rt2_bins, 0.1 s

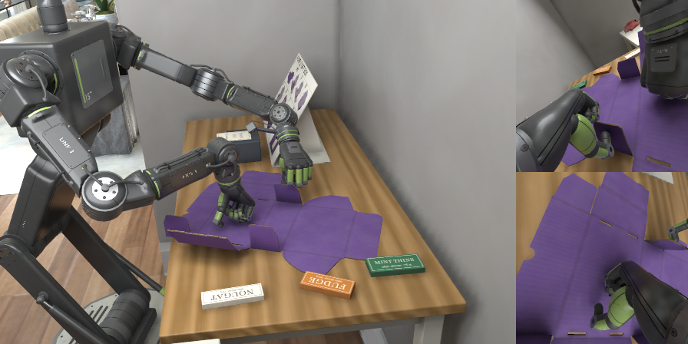R 452 -107 -2, -20 -43 -88, 40 79 -47, 8, tips 16 18 107, 20 42 63, 6 40 69, -10 40 66, -21 39 60. L 606 1 52, -2 -27 -96, -48 85 -23, 10, tips 16 -18 107, 21 -42 63, 6 -43 74, -10 -40 66, -22 -39 60. Base. Camera 784 -1137 701, -20 87 -45, 98 19 -6

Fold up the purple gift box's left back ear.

0 128 128 128 128 128 128 230 128 128 128 128 128 128 128 128 128 128 128 128 128 128 128 128 123 120 139 126 129 230 128 128 128 128 128 128 128 128 128 128 128 128 128 128 128 128 128 128
